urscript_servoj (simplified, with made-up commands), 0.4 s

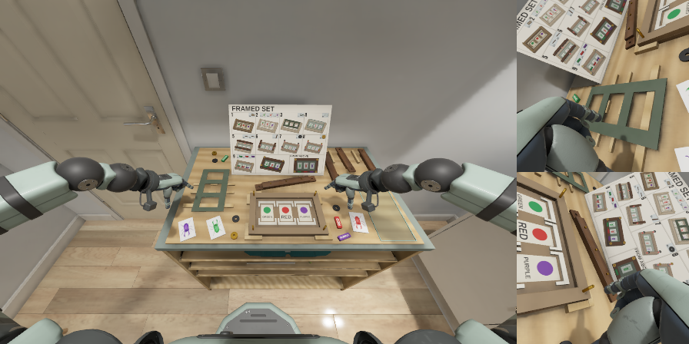R joints 137 67 41 117 43 -5 -76, 474 -271 961, -1 0 -100, 82 57 -1, 60, tips 13 -11 103, 13 88 104, 5 37 63, -8 33 59. L joints 137 67 42 116 42 -5 -75, 476 268 962, -1 0 -100, -82 57 1, 60, tips 13 11 103, 13 -88 104, 5 -36 63, -9 -33 56. Torso joints 717. Base. Head 0 47. Camera 133 0 1450, 68 0 -73, 0 -100 0
right: servoj([2.3895, 1.1767, 0.7220, 2.0343, 0.7424, -0.0947, -1.3220])
right: rq_move(65)
right: set_thumb([0.013, -0.011, 0.103])
right: set_index([0.013, 0.088, 0.104])
right: set_middle([0.005, 0.037, 0.063])
right: set_ring([-0.008, 0.033, 0.059])
left: servoj([2.3837, 1.1628, 0.7250, 2.0312, 0.7343, -0.0958, -1.3148])
left: rq_move(65)
left: set_thumb([0.013, 0.011, 0.103])
left: set_index([0.013, -0.088, 0.104])
left: set_middle([0.005, -0.036, 0.063])
left: set_ring([-0.009, -0.033, 0.056])
set_torso([0.717])
set_base([0.000, 0.000, 0.0000])
set_head([0.0001, 0.8191])

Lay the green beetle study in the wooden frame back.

right: servoj([2.4128, 1.2022, 0.7041, 2.1288, 0.8111, 0.1094, -1.0648])
right: rq_move(109)
right: set_thumb([0.013, -0.001, 0.102])
right: set_index([0.013, 0.076, 0.099])
right: set_ring([-0.008, 0.033, 0.055])
left: servoj([2.3137, 1.1302, 0.7146, 2.1062, 0.6404, -0.0898, -1.4033])
left: rq_move(111)
left: set_thumb([0.013, 0.000, 0.102])
left: set_index([0.013, -0.076, 0.099])
left: set_middle([0.005, -0.036, 0.062])
set_base([0.000, 0.000, -0.0001])
